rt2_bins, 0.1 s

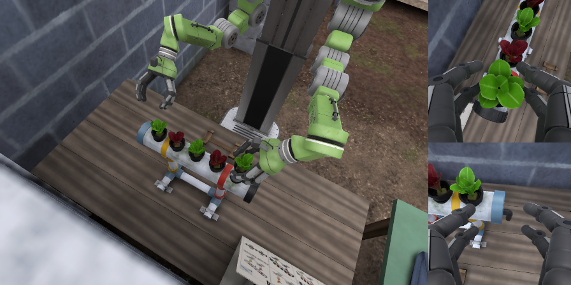R 629 -283 1138, 78 8 -62, 10 -100 0, 65, tips 19 -40 147, 18 41 147, -18 41 147, -18 -41 147. L 722 82 1181, 19 -59 -79, -95 -31 0, 45, tips 18 30 147, 18 -30 147, -18 -31 146, -18 31 147. Base. Camera 1038 100 1825, -47 -16 -87, -45 89 8

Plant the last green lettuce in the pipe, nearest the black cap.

0 128 128 128 128 128 128 122 128 128 128 128 128 128 128 128 128 128 128 128 128 127 124 128 128 128 165 128 128 128 128 128 128 128 128 128 128 128 128 128 128 128
